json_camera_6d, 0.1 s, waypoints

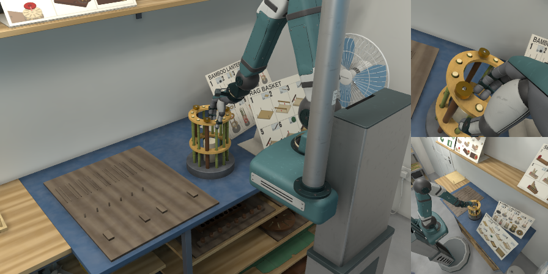R 33 -56 1517, -25 89 39, -31 -46 83, 44, tips 16 17 124, 21 77 125, 5 75 125. Base. Camera 1764, -2 -88 -48
{"arm": {"position": [0.033, -0.056, 1.517], "rotation": [-0.917, -0.082, -0.391, -0.314, -0.458, 0.832], "gripper": 0.044, "thumb": [0.016, 0.017, 0.124], "index": [0.021, 0.077, 0.125], "middle": [0.005, 0.075, 0.125]}, "base": [0.000, 0.000, 0.000]}

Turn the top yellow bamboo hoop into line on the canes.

{"arm": {"position": [0.033, -0.063, 1.513], "rotation": [-0.914, -0.076, -0.398, -0.324, -0.456, 0.829], "gripper": 0.044, "thumb": [0.016, 0.016, 0.124], "index": [0.021, 0.077, 0.125], "middle": [0.005, 0.076, 0.125]}, "base": [0.000, 0.000, -0.001]}
